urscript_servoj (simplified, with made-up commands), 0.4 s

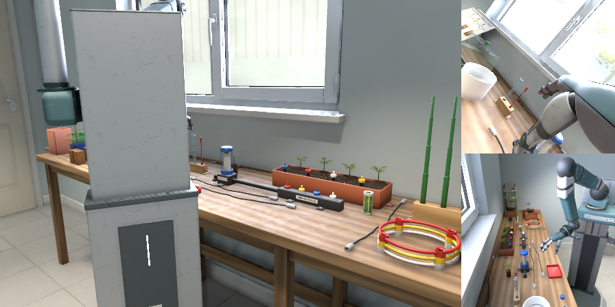R joints 32 58 147 -90 3, 401 -197 218, 42 -23 -88, 72 -50 48, 96, tips 15 -12 123, 21 106 124, 4 106 125. Torso joints 793. Base. Camera -993 36 459, 93 -29 -22, -30 -95 -2
servoj([0.5665, 1.0135, 2.5589, -1.5771, 0.0454])
rq_move(0)
set_thumb([0.015, -0.012, 0.123])
set_index([0.021, 0.106, 0.124])
set_middle([0.004, 0.106, 0.125])
set_torso([0.793])
set_base([0.000, 0.000, 0.0000])

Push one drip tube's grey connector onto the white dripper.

servoj([0.5685, 1.0139, 2.5589, -1.5776, 0.0448])
set_base([0.001, 0.000, -0.2180])
